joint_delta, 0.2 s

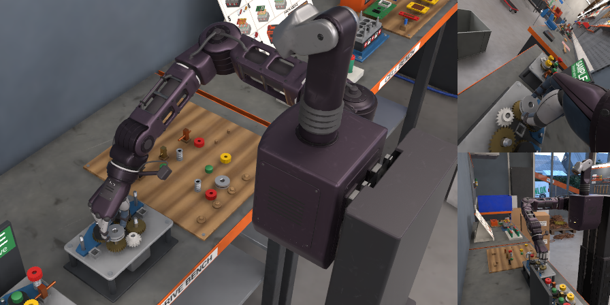R joints 92 11 -112 100 92 -31 -5, 395 143 1003, 0 0 -100, -3 100 0, 20, tips 13 16 104, 13 60 106, 6 38 53, -9 36 47, -18 35 43. Torso joints 766. Base. Camera -275 717 1990, 42 -61 -67, -81 -59 3

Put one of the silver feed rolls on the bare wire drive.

R492499497494495504497485t501511498i501488498m500500500r500500500l501499500 B500500500
